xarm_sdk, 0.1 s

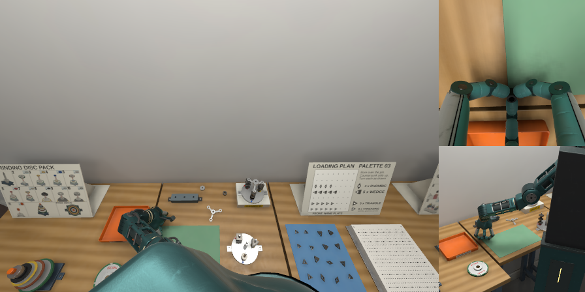R 29 466 857, 0 0 -100, -95 -31 0, 9, tips 0 -13 135, 10 6 136, -12 7 136. Base. Head 50 46. Camera 82 62 1729, 45 53 -72, 76 -65 0
arm.set_servo_cartesian([29.0, 465.6, 857.1, 180.0, -0.1, -72.0])
arm.set_gripper_position(52)
arm.move_thumb(0.0, -13.0, 135.1)
arm.move_index(10.3, 6.0, 135.7)
arm.move_middle(-11.6, 6.7, 135.6)
base.move(0.0, 0.0, 0.0)
head.move(49.8, 46.0)

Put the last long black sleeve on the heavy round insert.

arm.set_servo_cartesian([36.4, 455.0, 875.9, 180.0, -0.1, -74.1])
arm.set_gripper_position(0)
arm.move_thumb(0.0, -9.6, 132.7)
arm.move_index(4.3, 3.0, 131.8)
arm.move_middle(-5.5, 3.2, 131.3)
head.move(49.7, 46.0)
